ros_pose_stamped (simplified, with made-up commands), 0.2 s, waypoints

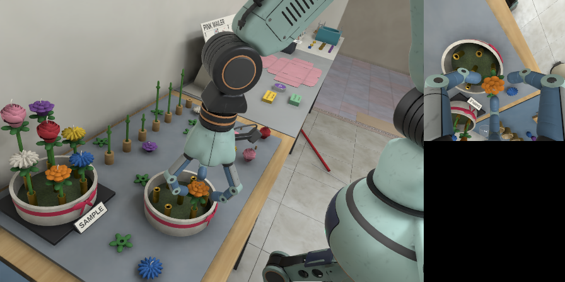R 321 240 118, 1 2 -100, -39 92 2, 51, tips 0 -33 134, 29 16 134, -29 17 134. Base. Camera 186 638 512, 26 -79 -55, -89 -42 18
pose: {position: {x: 0.3211, y: 0.2401, z: 0.1177}, orientation: {x: -0.198, y: 0.980, z: 0.011, w: 0.006}}
gripper: {position: 0.0505}
thumb: {thumb_x: 0.0000, thumb_y: -0.0332, thumb_z: 0.1336}
index: {index_x: 0.0286, index_y: 0.0163, index_z: 0.1337}
middle: {middle_x: -0.0290, middle_y: 0.0170, middle_z: 0.1339}
base: {forward: 0.0000, left: 0.0000, turn_left: 0.000}

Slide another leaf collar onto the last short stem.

pose: {position: {x: 0.3279, y: 0.2377, z: 0.1367}, orientation: {x: -0.198, y: 0.980, z: 0.011, w: 0.006}}
gripper: {position: 0.0497}
thumb: {thumb_x: 0.0000, thumb_y: -0.0322, thumb_z: 0.1336}
index: {index_x: 0.0288, index_y: 0.0158, index_z: 0.1338}
middle: {middle_x: -0.0280, middle_y: 0.0160, middle_z: 0.1338}
base: {forward: 0.0001, left: 0.0000, turn_left: 0.000}
